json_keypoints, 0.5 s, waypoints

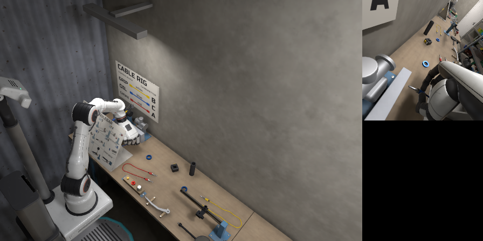R 555 179 45, 3 16 -99, -4 -99 -16, 0, tips 25 53 154, 28 79 157, 9 64 89, -14 61 79, -31 59 72. Base. Camera -222 -851 1439, 58 46 -68, 67 -74 8
{"arm": {"points": [550.7, 160.0, 163.4, 555.2, 188.6, 46.6, 554.3, 168.9, 43.4], "thumb": [24.7, 53.2, 153.9], "index": [27.6, 78.7, 156.6], "middle": [9.3, 64.0, 89.0], "ring": [-14.1, 61.0, 79.3], "little": [-31.2, 59.1, 72.2]}, "base": [0.0, 0.0, 0.000]}

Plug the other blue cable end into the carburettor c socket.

{"arm": {"points": [556.4, 161.3, 160.3, 561.6, 189.7, 43.4, 560.1, 169.9, 40.3], "thumb": [27.6, 71.4, 144.8], "index": [30.0, 59.9, 144.3], "middle": [9.3, 64.0, 88.9], "ring": [-14.7, 60.5, 79.0], "little": [-30.3, 59.1, 72.9]}, "base": [-0.1, 0.0, 0.000]}
